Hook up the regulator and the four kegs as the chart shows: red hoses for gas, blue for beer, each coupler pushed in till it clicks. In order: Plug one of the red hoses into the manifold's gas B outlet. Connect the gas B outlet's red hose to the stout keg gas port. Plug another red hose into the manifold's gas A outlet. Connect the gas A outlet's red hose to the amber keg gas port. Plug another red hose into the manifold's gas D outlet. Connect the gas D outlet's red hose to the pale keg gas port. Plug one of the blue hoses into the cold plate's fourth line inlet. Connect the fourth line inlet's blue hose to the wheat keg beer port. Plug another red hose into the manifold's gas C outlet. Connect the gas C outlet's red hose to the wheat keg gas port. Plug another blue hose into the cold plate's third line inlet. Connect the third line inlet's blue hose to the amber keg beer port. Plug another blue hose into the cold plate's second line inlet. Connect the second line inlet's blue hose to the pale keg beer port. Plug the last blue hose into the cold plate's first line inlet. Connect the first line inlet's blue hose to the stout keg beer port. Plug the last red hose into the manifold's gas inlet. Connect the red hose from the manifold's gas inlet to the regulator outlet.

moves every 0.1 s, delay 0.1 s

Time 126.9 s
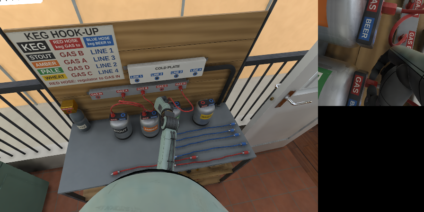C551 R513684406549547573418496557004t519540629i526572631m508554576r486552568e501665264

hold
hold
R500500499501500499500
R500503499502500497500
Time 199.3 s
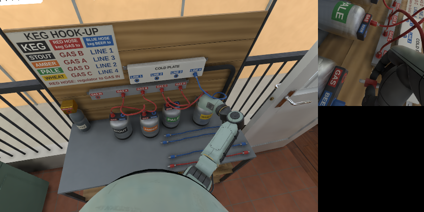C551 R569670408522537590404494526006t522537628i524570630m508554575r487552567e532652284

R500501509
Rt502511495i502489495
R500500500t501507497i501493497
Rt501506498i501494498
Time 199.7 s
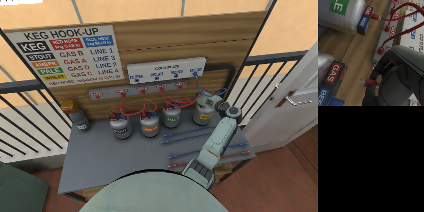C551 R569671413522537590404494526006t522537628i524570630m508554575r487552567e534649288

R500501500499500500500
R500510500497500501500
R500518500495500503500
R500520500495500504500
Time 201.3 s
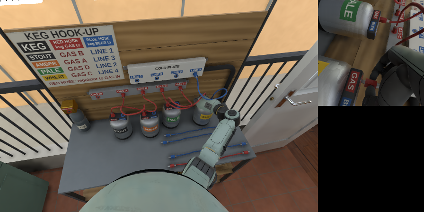C551 R569682413520545587404492526006t521537629i524570631m508554575r487552567e535648290

R501508500t504522489
R502508499501500501500
R503510499r500500499
R503511500
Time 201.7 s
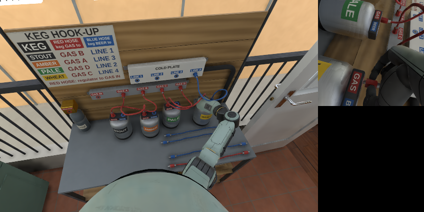C551 R570683413519542588404490526004t520539629i525570630m508554576r486552568e536648290

hold
R503509499
R502507499
R502502500
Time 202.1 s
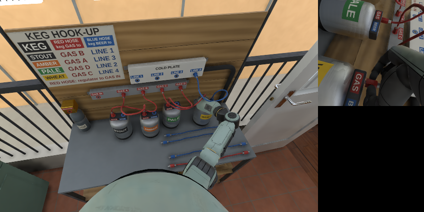C551 R570684413519542589404490526004t520539628i525570630m508554576r487552567e536647291

R501499500
R501497500
R501497500500500499500
hold
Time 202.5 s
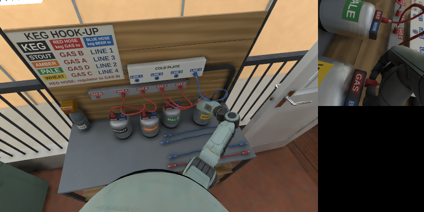C551 R569684412519543588404490526004t521538629i525570630m508554576r487552567e535648290

R500498500
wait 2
Rt503516492i502487492m500499503r500499503
Rt502504499i500499498m500498509r500497507
Rt500496499i498509500m500500509r500499509
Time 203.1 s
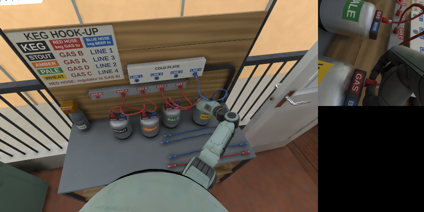C551 R569684412520543588404490526004t522538629i526570630m508554577r487552568e535648289

Rt500494500i498510501m500500507r500498510
Rt500494500i498510501m500500506r500499509
Rt500497500i498504500r500499507
Ri499500500
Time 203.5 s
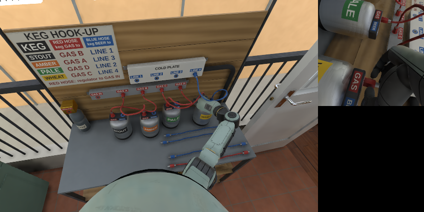C551 R569683413520542588404490526014t522533629i524580631m508553587r487548579e535648290

Rt500501500
hold
Rr500500499
hold
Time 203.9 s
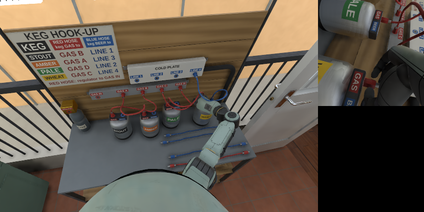C551 R569683413520542588404490526014t522533629i523580631m508553589r487548583e535648290

R499500499r500500498
R497497489
R496493478
R495487470r500500499
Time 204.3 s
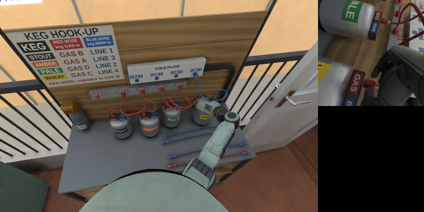C551 R569683410519543588404490526014t522533629i523580631m508553589r487548581e534649287

R495482466
R497477463r500500499
R498475461
R497482456499500501500
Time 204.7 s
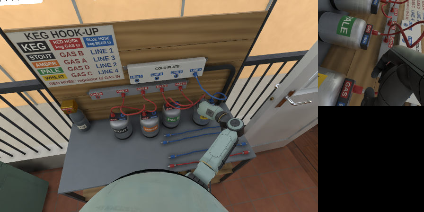C551 R567675396520543588404491526014t522533629i523580631m508553590r487548580e528657276

R497491453497501503500
R499497458494504506500
R501501465489506509500
R503503472487507511500
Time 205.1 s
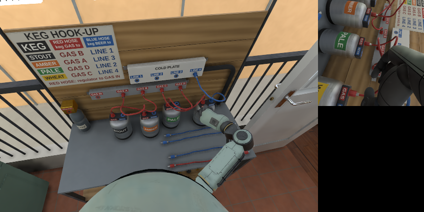C551 R566670376521548585405488530014t522533629i523580631m508553590r487548580e522662265

R504503476487507512500
R504503477486507511500
R502504477486507511500
R499505479486507511500
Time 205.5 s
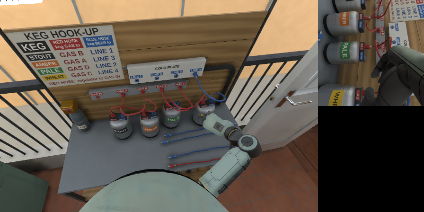C551 R567672363519567571412480543014t522533629i523580631m508553590r487548580e521662262

R497508482486506511500
R494511484486505511500
R492513486485505511500
R488515489485505511500
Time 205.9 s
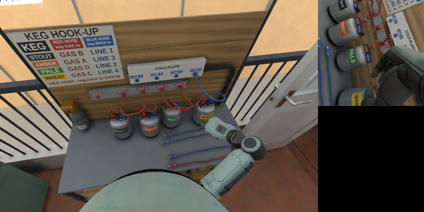C551 R566676354512583554421476556014t522533629i523580631m508553590r487548580e521662261

R484517491485504511500
R481520492485503511500
R480522494486503511500
R480523495485503511500
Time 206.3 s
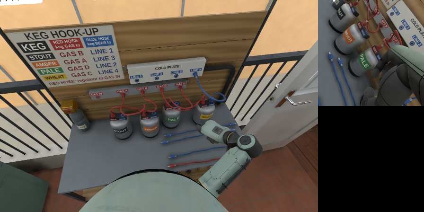C551 R559684349500595532429477566014t522533629i523580631m508553590r487548580e521663262

R480522495485503511500
R479522495486503511500
R479523495486503511500
R480524494485503511500
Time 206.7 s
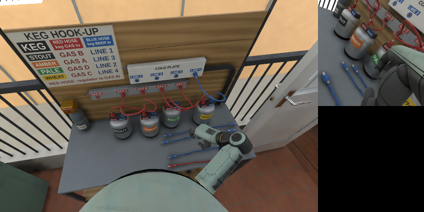C551 R549695345485598511436482574014t522533629i523580631m508553590r487548580e519663263

R480524494485503511500
R479523495486504511500
R479523497486504510500
R479522502486504510500
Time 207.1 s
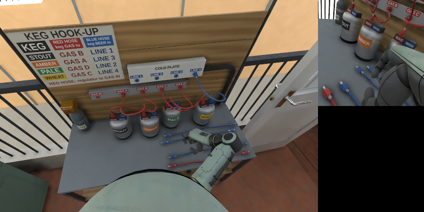C551 R539706342468594489442489581014t522533629i523580631m508553590r487548580e519662265

R478521506486504510500
R483527507489503508500
R489532506494502505500
R495528503498502502500
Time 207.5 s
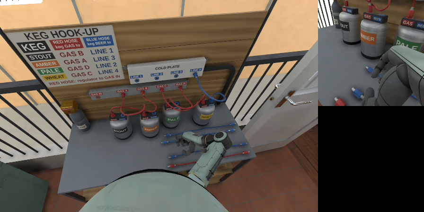C551 R529716342454584472447499585014t522533629i523580631m508553590r487548580e520661270

R498521500
R500511500
hold
hold
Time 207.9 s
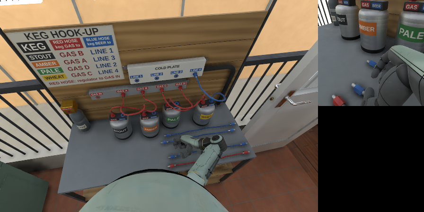C551 R528726343451582471449500586014t522533629i523580631m508553590r487548580e522660272

hold
R494506496500499499500
R487512493
R484516492500499500500
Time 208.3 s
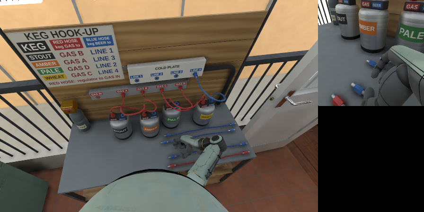C551 R527727343452583471448500586014t522533629i523580631m508553590r487548580e521660271

R484517492500498500500
R489516494
R494515496
R497513498
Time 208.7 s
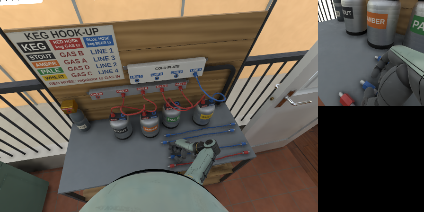C551 R521734339453583470446500584014t522533629i523580631m508553590r487548580e518662269

R499510500
R500506500500500500500
hold
hold
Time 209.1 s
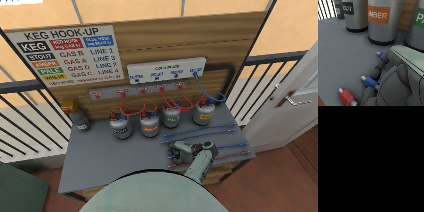C551 R520738339453583470446500584014t522533629i523580631m508553590r486548579e518661270

R500502500t500501500i500498500
R500503500t500505500i501495500
Ri501495500
R500504500i501495500
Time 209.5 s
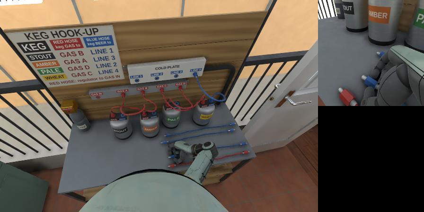C551 R520738339453584471446499584010t523535629i523577631m508553590r486548579e518661270

Rt500499499i500498499
R500505500t500504498i501494497m500500497r500501498
Rt500508496i501490495m500499496r500500496
Rt501511496i502489495
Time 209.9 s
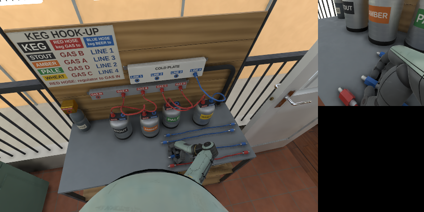C551 R520739340454584471446499584008t523536628i524574630m508553588r486548578e518661270

R501503499t501512495i502489495m500500496r501500496
R501500498i502489495m500500496
R500488498498501501500m500500496r501500497
R498475500499502501500t501511496m500500496r500500497
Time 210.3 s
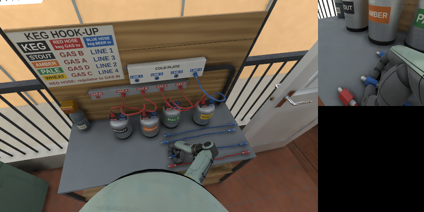C551 R520738339454584471446500584005t522538627i524573630m508552583r487549574e518661269

R495467502500505500500t501509497m500500496r500501497
R491464503501508498500t501511496i502488495m500500496r500501497
R488463504502510498500m500501497r500501497
R486463505503512498500m500501498r500501497
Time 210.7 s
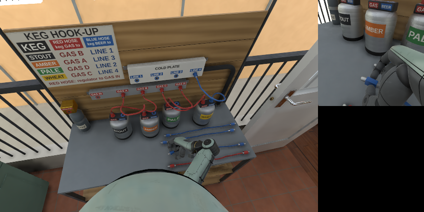C551 R517723340453585476454500589005t521539628i524573630m508552578r487550571e512664262

R485462506503514497500m500501498
R484459506503515497500
R483457506504515497500m500501499r499501499
R482456507504516496500
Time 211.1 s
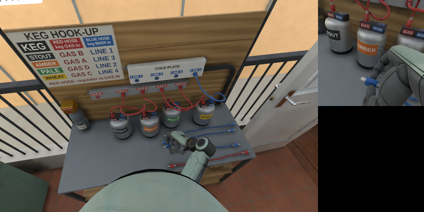C551 R511706344455589491474497597005t521539628i524573631m508553576r487550568e503666251

R481454507504517495500
R481453507505517495500
R482454508506517494500t503512495i503488494
R482456508506516494500
